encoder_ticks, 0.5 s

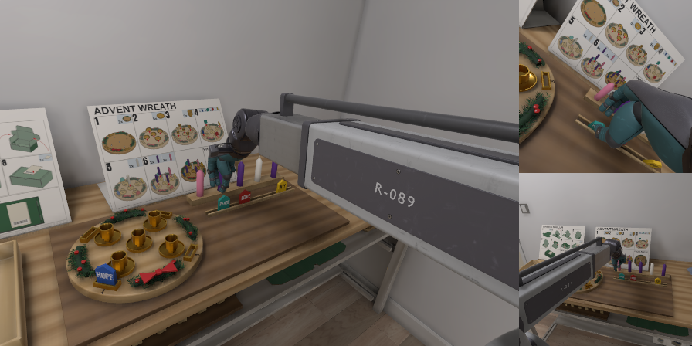R joints 6 82 122 7 -45 -11, 754 -40 110, 1 0 -100, 100 4 1, 24, tips 15 28 121, 23 67 123, 7 67 123, -9 31 78, -18 32 70. Torso joints 693. Base. Camera 126 279 493, 73 -53 -43, -54 -84 10
2114,2981,122,2126,1534,1921,24,15,28,121,23,67,123,7,67,123,-9,31,78,-18,32,70,693,0,0,2048

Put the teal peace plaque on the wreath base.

2144,2959,141,2177,1549,1834,25,15,28,121,23,68,123,7,67,123,-9,31,78,-18,32,70,694,0,0,2048
